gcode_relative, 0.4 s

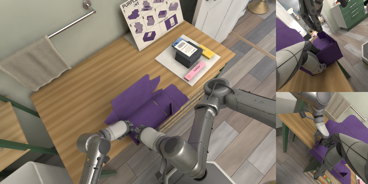R 450 97 937, -1 -1 -100, 98 22 -1, 104, tips 9 -11 133, 25 109 136, 6 109 135, -11 110 131. L 571 137 832, 0 -19 -98, 2 98 -19, 4, tips 17 -40 133, 25 -61 135, 6 -60 135, -11 -61 131. Base. Camera 365 145 1627, 40 -21 -89, -62 -78 -9

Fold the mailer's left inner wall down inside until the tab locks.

T1 G91 G1 X15.9 Y34.4 Z-17.4 A-0.2 B0.1 C0.0 S95.8
T1 M100 (thumb) 0.1 3.0 0.4
T1 M100 (index) -0.1 -0.3 -1.0
T1 M100 (middle) 0.0 -0.4 0.8
T2 G91 G1 X0.1 Y-0.1 Z-0.1 A0.0 B0.0 C0.0 S0.0
